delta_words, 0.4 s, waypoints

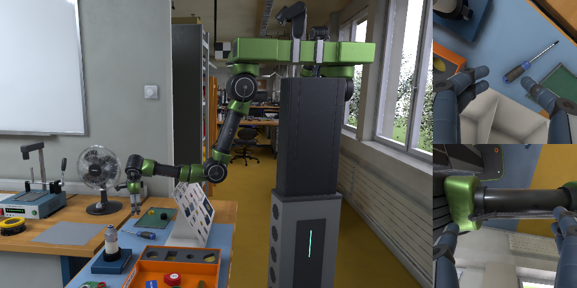R 538 -68 1495, 0 100 0, -18 0 98, 126, tips 0 -75 145, 12 74 147, -12 74 147. L -372 543 1261, -1 100 -1, -38 1 92, 44, tips 0 31 146, 12 -30 147, -12 -30 147. Base. Camera 1558, 0 18 98, 100 -1 0

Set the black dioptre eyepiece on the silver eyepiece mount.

R right 0 tipaway 0t500501500 L right 34 down 31 away 99 cw 40 tipright 1 open 1t500500500i500500500m500500500 B500500500
